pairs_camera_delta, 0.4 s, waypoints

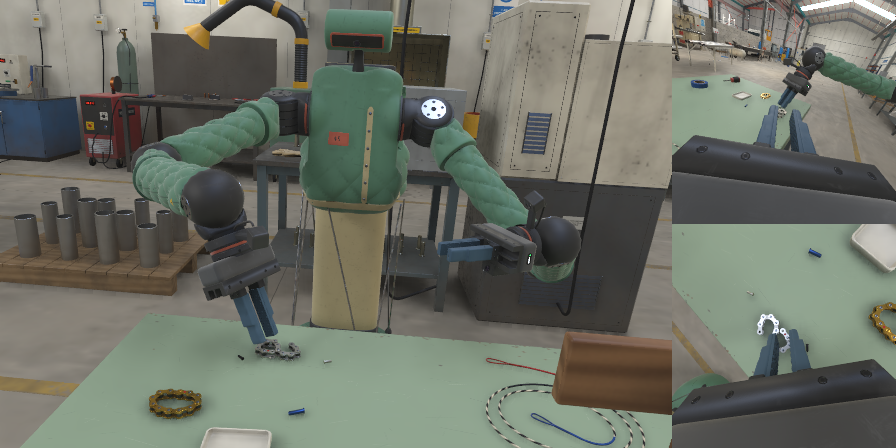R -107 158 696, 35 94 3, -57 23 -79, 16. L 181 43 746, -94 6 -34, -35 -31 89, 18. Camera 409, 5 -95 -31

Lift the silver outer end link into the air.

R: position x=-2 y=+2 z=-2 rotation rx=-1.4 ry=+0.3 rz=-1.0 | L: position x=+0 y=+0 z=+0
